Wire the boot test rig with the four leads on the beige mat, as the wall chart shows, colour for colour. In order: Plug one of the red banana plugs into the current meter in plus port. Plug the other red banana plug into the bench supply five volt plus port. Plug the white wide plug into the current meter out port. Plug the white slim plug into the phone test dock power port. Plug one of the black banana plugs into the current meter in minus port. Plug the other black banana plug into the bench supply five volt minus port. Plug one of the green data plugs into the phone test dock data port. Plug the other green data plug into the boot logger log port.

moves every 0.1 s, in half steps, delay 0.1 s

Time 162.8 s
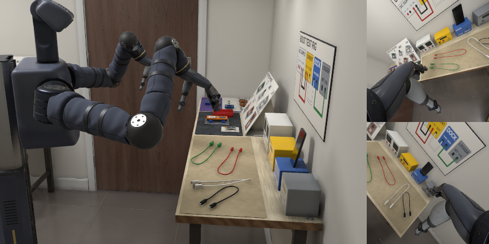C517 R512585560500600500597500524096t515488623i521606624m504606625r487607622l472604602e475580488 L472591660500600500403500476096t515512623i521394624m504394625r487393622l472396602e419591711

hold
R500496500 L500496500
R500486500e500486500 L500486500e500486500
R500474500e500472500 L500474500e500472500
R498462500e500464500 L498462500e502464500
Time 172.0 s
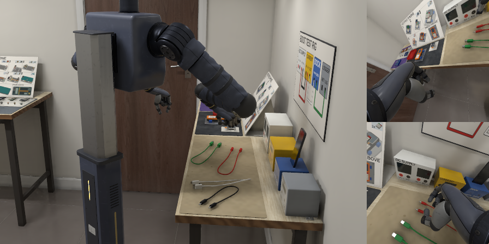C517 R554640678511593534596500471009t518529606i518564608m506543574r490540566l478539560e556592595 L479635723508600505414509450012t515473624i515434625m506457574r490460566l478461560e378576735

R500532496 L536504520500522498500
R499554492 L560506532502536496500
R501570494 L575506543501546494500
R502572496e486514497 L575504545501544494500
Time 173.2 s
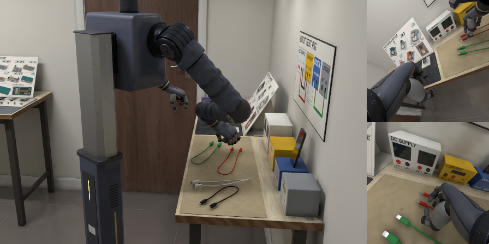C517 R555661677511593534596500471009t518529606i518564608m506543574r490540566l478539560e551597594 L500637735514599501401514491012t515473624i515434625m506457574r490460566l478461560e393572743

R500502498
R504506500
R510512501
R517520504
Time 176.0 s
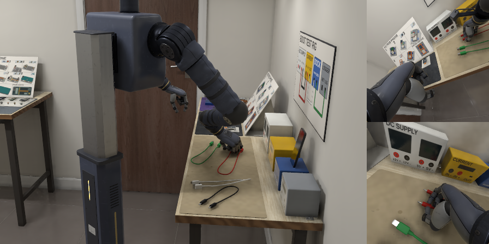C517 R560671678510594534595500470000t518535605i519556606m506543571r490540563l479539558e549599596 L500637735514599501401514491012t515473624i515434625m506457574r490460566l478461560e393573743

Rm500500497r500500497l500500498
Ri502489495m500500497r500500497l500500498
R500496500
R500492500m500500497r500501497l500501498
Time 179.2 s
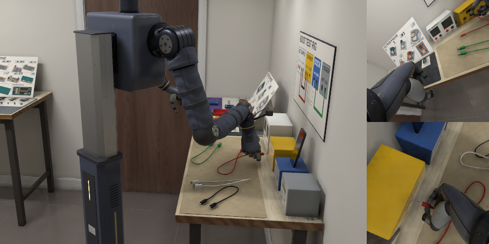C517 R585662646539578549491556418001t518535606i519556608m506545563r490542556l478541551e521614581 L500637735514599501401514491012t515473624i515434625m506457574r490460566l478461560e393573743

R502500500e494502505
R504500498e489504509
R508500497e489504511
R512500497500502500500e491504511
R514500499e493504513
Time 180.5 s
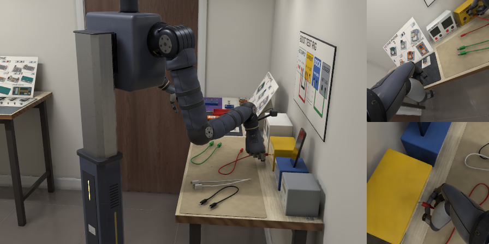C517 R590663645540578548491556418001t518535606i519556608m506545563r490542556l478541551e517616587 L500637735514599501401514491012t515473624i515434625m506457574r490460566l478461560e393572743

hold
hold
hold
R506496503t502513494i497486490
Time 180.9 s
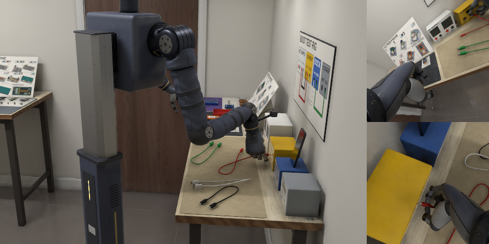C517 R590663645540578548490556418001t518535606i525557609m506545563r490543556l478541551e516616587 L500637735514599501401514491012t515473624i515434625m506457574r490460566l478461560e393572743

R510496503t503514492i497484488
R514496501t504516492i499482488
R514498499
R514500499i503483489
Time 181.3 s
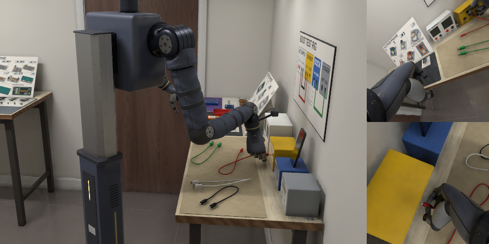C517 R591663645540578548491556418000t516536606i519556608m506545563r490543556l478541551e518615588 L500637735514599501401514491012t515473624i515434625m506457574r490460566l478461560e393572743

R516500498
R518500498
R522500498
hold
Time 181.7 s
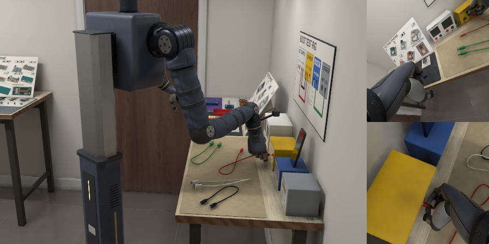C517 R592663645540578548491556418000t516536606i519556608m506545563r490543556l478541551e518615588 L500637735514599501401514491012t515473624i515434625m506457574r490460566l478461560e393572743

hold
hold
hold
R508500499
R504500500
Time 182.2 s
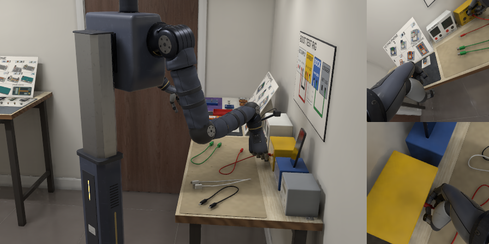C517 R593663645540578548491556418000t516536606i519556608m506545563r490543556l478541551e519615588 L500637735514599501401514491012t515473624i515434625m506457574r490460566l478461560e393572743

R498500500
R496500500
R496500500
hold
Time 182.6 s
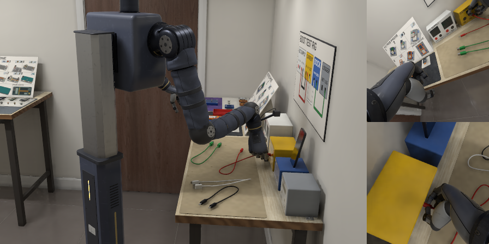C517 R593663645541578548491556418000t517535606i519556608m506545563r490543556l478541551e518615588 L500637735514599501401514491012t515473624i515434625m506457574r490460566l478461560e393572743

hold
hold
Rt503513494i502487492
Rt501504498i500495497
Rt500499500i500501500
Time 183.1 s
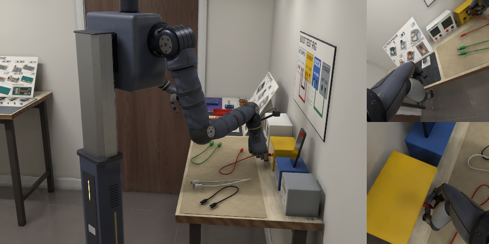C517 R592663645540578548491556418000t517535606i519556608m506545563r490543556l478541551e518615588 L500637735514599501401514491012t515473624i515434625m506457574r490460566l478461560e393572743

Rt500498500i500502500
Rt500497500i500503500
Rt500496500i500504500
Rt500494501i499507499m500499505r500498503l500500503
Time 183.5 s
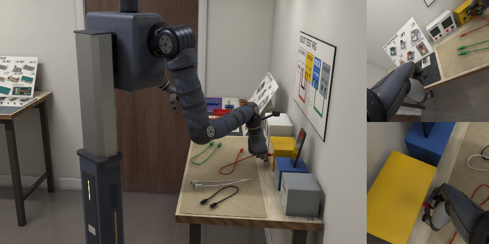C517 R592663645540578548491556418004t517533606i519558608m506545563r490543556l478541551e518615588 L500637735514599501401514491012t515473624i515434625m506457574r490460566l478461560e393572743

Rt500497500i499505499m500498507r500497504l500499503
Rt500501500m500499508r500498507l501498506
Rm500500506l500499504
Rm500500505r500500504l500500503
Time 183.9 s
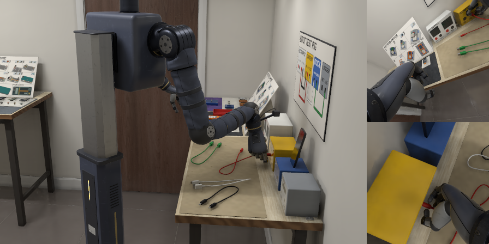C517 R592663645540578548491556418010t517529607i518564607m506543569r490540560l478540554e518615588 L500637735514599501401514491012t515473624i515434625m506457574r490460566l478461560e393572743

Ri500499500r500500502l500500502
Rr500500502
R500498500r500500502
R502496500l501500501
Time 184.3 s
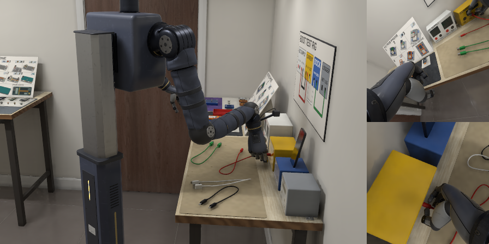C517 R592663645540578548491556418007t517531607i518564608m506543574r490540565l478540558e518615588 L500637735514599501401514491012t515473624i515434625m506457574r490460566l478461560e393572743

R500488500
R496480498
R488466499l500499501
R480456500
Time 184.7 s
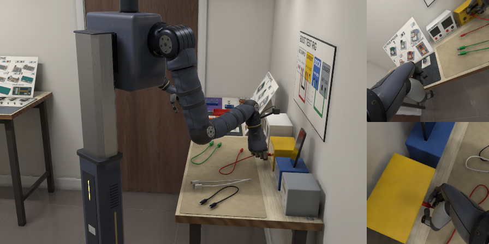C517 R592660645540578548491556418007t517531606i518564608m506543574r490540566l479540559e518615588 L500637735514599501401514491012t515473624i515434625m506457574r490460566l478461560e393572743

R472454503
R468458505
R476470504
R486484501
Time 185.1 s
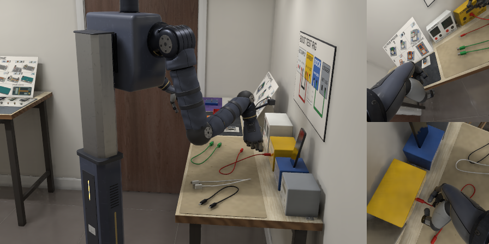C517 R586650645540578549491556418007t517531606i518564608m506543574r490540566l479539560e516616587 L500637735514599501401514491012t515473624i515434625m506457574r490460566l478461560e393572743

hold
hold
hold
R497500508496490500500t501498500i500501500
R489500515492480501500e518496494
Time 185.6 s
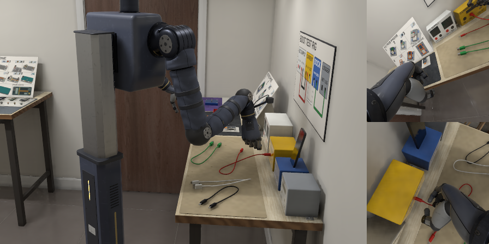C517 R585649645540578548491556418007t517531606i518564608m506543574r490540566l479539560e515616587 L500637735514599501401514491012t515473624i515434625m506457574r490460566l478461560e393572743

R485502526486466501500t500499500
R479504532480456500500
R476504541478448496500 L500500500
R474504543475444494500
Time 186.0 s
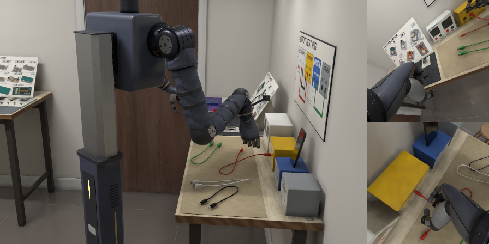C517 R580650652527584548515545412009t517530606i518564608m506543574r490540566l479539560e521615587 L500637735514599501401514491012t515473624i515434625m506457574r490460566l478461560e393573743

R474502543475442492500e532488499
R474500543477442490500e532488499
R474500543480442486500e526488499
R474500543482444484500e522490498
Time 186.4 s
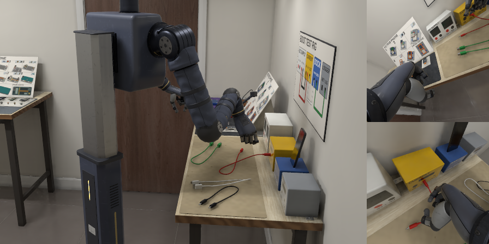C517 R575650659515590542549530418009t517530606i518564608m506543574r490540566l479539560e526613587 L500637735514599501401514491012t515473624i515434625m506457574r490460566l478461560e393573743

R474502543484444482500e522490498
R474506541486446481500e520492496
R478518536490452483500e514494495
R483530532492460485500e507496493
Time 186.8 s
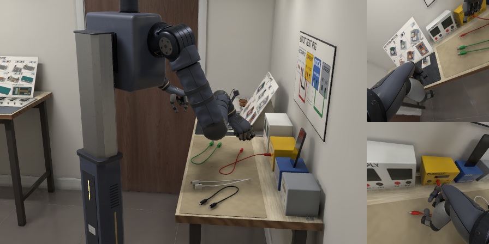C517 R569651668511593535581512443009t517530606i518564608m506543574r490540566l479539560e530611587 L500637735514599501401514491012t515473624i515434625m506457574r490460566l478461560e393573743

R486538524495470488500e502498496
R489540515499478490500e500500496
R493530509499488494500
R496516502500494498500
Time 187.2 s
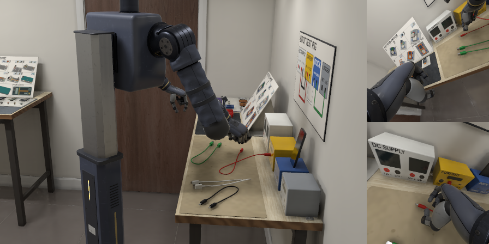C517 R566659674512593534593501464009t517530606i518564608m506543574r490540566l479539560e531610586 L500637735514599501401514491012t515473624i515434625m506457574r490460566l478461560e393573743

R500506502
R500502500
hold
hold
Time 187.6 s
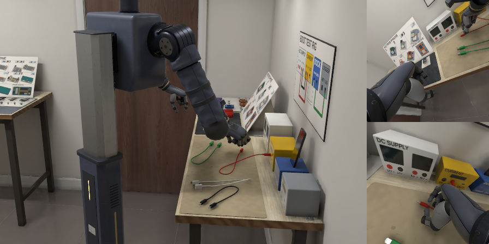C517 R566661674512593534594500466009t517530606i518564608m506543574r490540566l479539560e531611586 L500637735514599501401514491012t515473624i515434625m506457574r490460566l478461560e393573743

R504506500
R510514499
R516524500
R518528500
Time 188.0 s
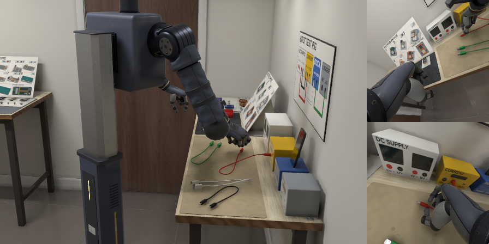C517 R567662674512593534594500466009t517530606i518564608m506543574r490540566l479539560e531611586 L500637735514599501401514491012t515473624i515434625m506457574r490460566l478461560e393573743

R514530499
R510528499
R504524500
R500518500
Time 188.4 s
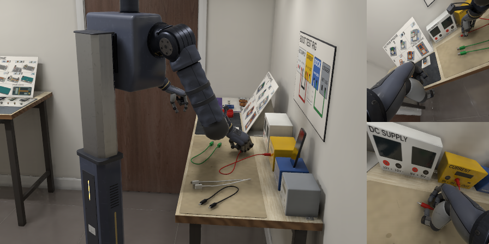C517 R570669674512593534594501466009t517530606i518564608m506543574r490540566l479539560e531611587 L500637735514599501401514491012t515473624i515434625m506457574r490460566l478461560e393573743

R500510500
R500504500
hold
hold
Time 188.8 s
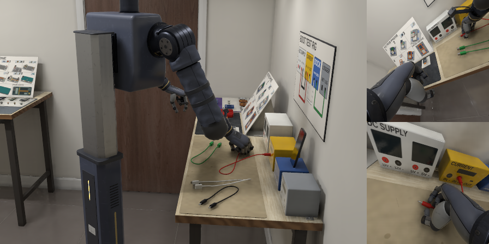C517 R570671674512593534594501466009t517530606i518564608m506543574r490540566l479539560e530611588 L500637735514599501401514491012t515473624i515434625m506457574r490460566l478461560e393573743

Rt500505500i500495500
hold
hold
Ri501495500
Ri501495500
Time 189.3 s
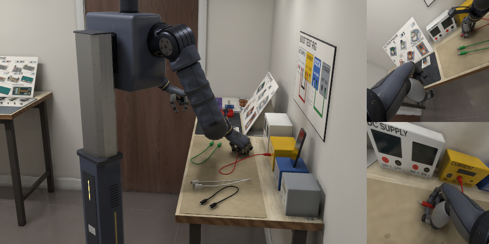C517 R570671674512593534594501466003t518534606i518560608m506543574r490540566l479539560e530611588 L500637735514599501401514491012t515473624i515434625m506457574r490460566l478461560e393573743

Rt500502500i500498500
Rt500500499i500498499
Rt501505496i501494496m500500497r500500497l500501498
Rt501510494i502490494l501500497
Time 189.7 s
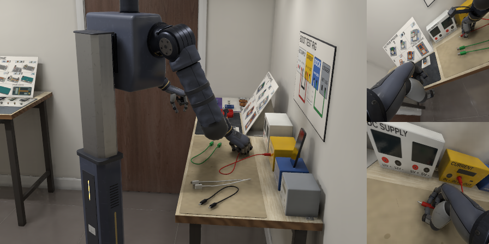C517 R570671674512593534594501466002t518534606i518558608m506543574r490540566l479539560e530611588 L500637735514599501401514491012t515473624i515434625m506457574r490460566l478461560e393573743

Ri502490494m500500497r500500497l501500497
Rt501509497i502491496m500500497r500500497l501501497
Rt500505498i501495498m500500497r500500497l501500497
R500500500t500504499i500496499m500500497r500500497l500500498
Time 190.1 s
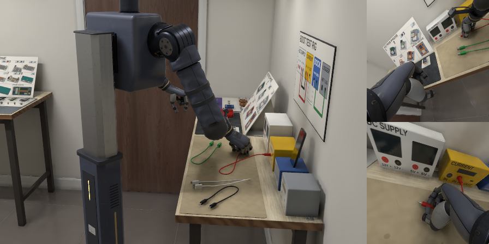C517 R570671674512593534594501466000t518535605i519556607m506543570r490540562l479540556e530611588 L500637735514599501401514491012t515473624i515434625m506457574r490460566l478461560e393573743

Rm500500497r500500497l500500498
Rm500500497l500500498
R500500500t501507497i501494497m500500497r500501497l500501498
R500494500t501508497i501492496m500500497l500501498
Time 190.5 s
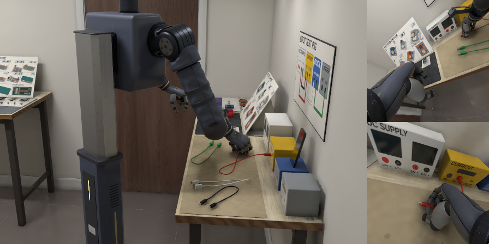C517 R570671674512593534594501466000t517535606i518557608m506543566r491540559l479540553e530611588 L500637735514599501401514491012t515473624i515434625m506457574r490460566l478461560e393573743

R500484500500502500500t501507497i501493496m500501498
R502470500500504500500t501504498i501495497m500501498r499501499l500501499
R502456504500506502500m500501499l500501499e512494501
R505442506502510504500m500501499r499501499e515492507
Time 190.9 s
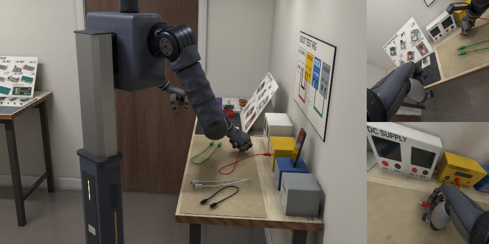C517 R570667674512593534593501464001t518535606i519557608m507544563r490541557l478541551e530611588 L500637735514599501401514491012t515473624i515434625m506457574r490460566l478461560e393573743

R507434507503516508500r500502499e512494515
R509432509503522510500
R511442513505530512500t500505498
R512462515508540515500t500507497i501494497
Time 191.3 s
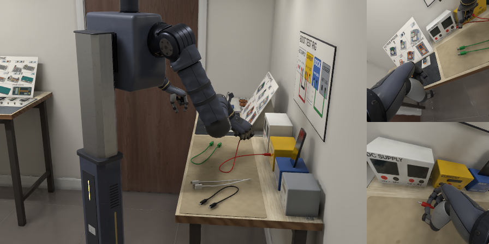C517 R572653676511593534588507452001t518535606i519557607m506545562r490543556l478542551e533610591 L500637735514599501401514491012t515473624i515434625m506457574r490460566l478461560e393572743

R512484519512548517500t501508497i502492496
R512500523514554519500t501505498i501495497
R512506523516556518500t501504498e480500564
R512508523520558516500e482498558
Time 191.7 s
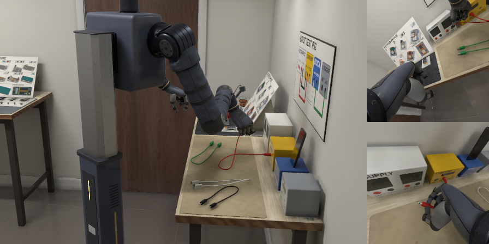C517 R574650680512591539563523426001t518535606i519557608m506545562r490543556l478541551e529611603 L500637735514599501401514491012t515473624i515434625m506457574r490460566l478461560e393572743

R512510523521558512500t501506498i501494497e479498554
R510510523523558510500t501507497i501493497e479496550
R512508523525558508500t501509496i501492496
R514508523525558506500t501510495i502491494
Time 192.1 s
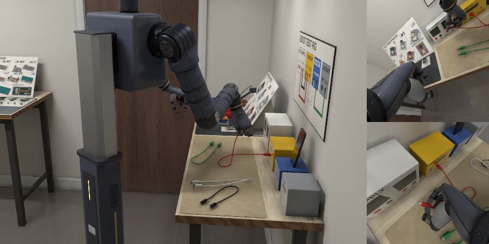C517 R577652686523586546524541412001t518535606i519556608m506545562r490543556l478541551e525610615 L500637735514599501401514491012t515473624i515434625m506457574r490460566l478461560e393573743

R516514520522550502500t501508496i502492495
R518520516518540500500t501509496i502491495
R523524508512528499500t501508496i501492496
R530530501506516499500t501507497i501493496
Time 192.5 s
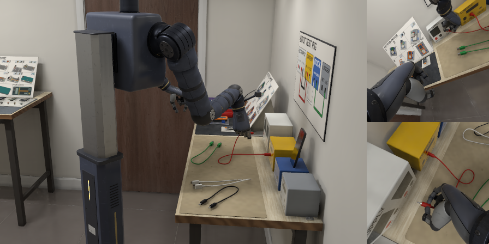C517 R582656690539579548492555417001t518535606i519556607m506545562r490543556l478541551e521608624 L500637735514599501401514491012t515473624i515434625m506457574r490460566l478461560e393572743

R532534497t501504498i500496498
R530532497t501505498i501495497
R522524498t501506497i501494496
R512514497t501505498i501495497
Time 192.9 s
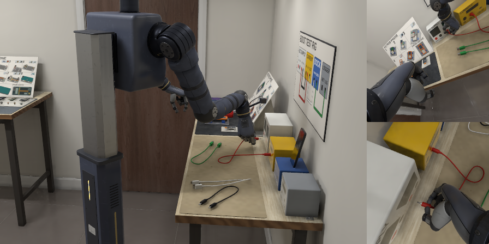C517 R588662690540578547489555417001t518535606i519557608m506545562r490543556l478541551e524607625 L500637735514599501401514491012t515473624i515434625m506457574r490460566l478461560e393573743

R506504497
hold
R500500500502500500500
hold
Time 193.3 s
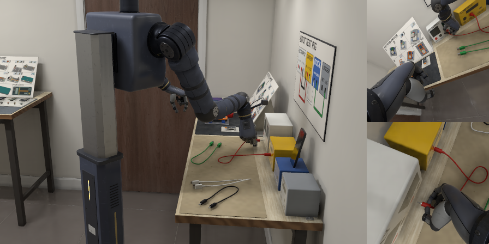C517 R589663689540578548490556417001t518535606i519557607m506545562r490543556l478541551e525606626 L500637735514599501401514491012t515473624i515434625m506457574r490460566l478461560e393573743

R500500500
hold
R502500500
R504500500500502500500
R508498499500506500500
R512498499500506500500
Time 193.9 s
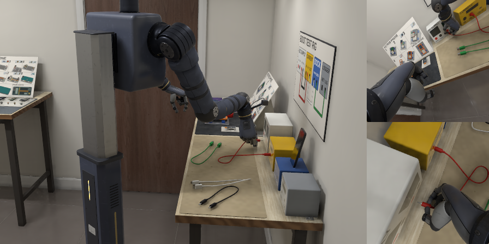C517 R590663689540578548489556418001t518535606i519557607m506545562r490543556l478541551e525606625 L500637735514599501401514491012t515473624i515434625m506457574r490460566l478461560e393572743

R514498499500504500500
R514500497
R514500499500502500500
R512500499
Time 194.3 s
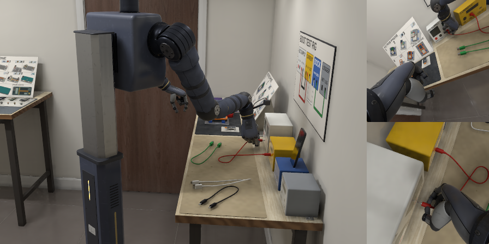C517 R592663689542578547487556418001t518535606i519557607m506545562r490543556l478541551e526605627 L500637735514599501401514491012t515473624i515434625m506457574r490460566l478461560e393572743

R508498499
hold
hold
Rt501507497i501494497
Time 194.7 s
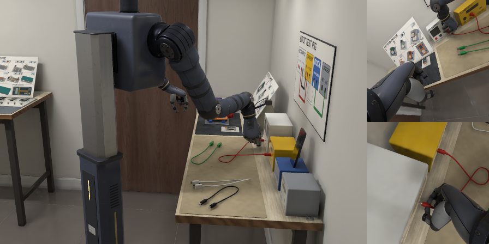C517 R594663689542578546486556418001t518535606i519557607m506545562r490543556l478541551e527604627 L500637735514599501401514491012t515473624i515434625m506457574r490460566l478461560e393572743

Rt501505498i501495498
R502502500t501506497i501494497
Rt502508497i502492496
R502500500t502509496i502491495
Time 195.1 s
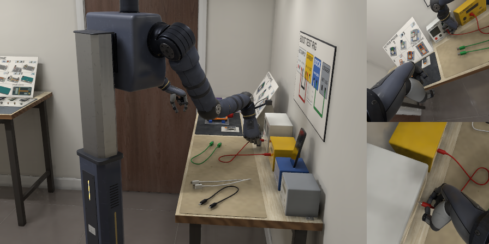C517 R594663689542578546486556418001t517535606i519557608m506545562r490543556l478541551e527604627 L500637735514599501401514491012t515473624i515434625m506457574r490460566l478461560e393572743

hold
R504500500t502513493i502488492
R508500499t502515491i502485490
R510500499t503516491i503484490
